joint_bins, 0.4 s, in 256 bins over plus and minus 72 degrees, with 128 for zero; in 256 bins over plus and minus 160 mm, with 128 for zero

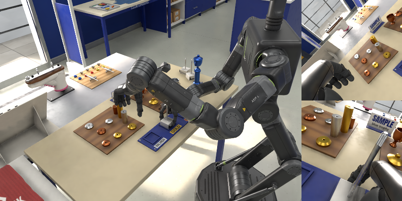R joints 20 0 -53 95 -20 -85 91, 437 54 34, 19 30 -94, 85 -52 0, 56, tips 15 10 125, 24 81 126, 6 81 126, -10 43 56, -22 42 51. L joints 70 53 -27 74 84 -98 -32, 518 402 378, 1 -1 -100, -71 71 -1, 69, tips 15 -5 124, 21 -89 126, 4 -89 125, -12 -89 122, -28 -91 108. Torso joints 387. Base. Camera 306 1117 926, 16 -80 -58, -99 -16 -6

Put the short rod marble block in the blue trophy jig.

128 128 128 128 128 128 128 188 128 123 128 128 134 128 128 133 128 128 126 134 128 126 133 128 128 128 128 128 128 128 184 128 128 128 128 128 128 128 128 128 128 128 128 128 128 128 128 128 128 128
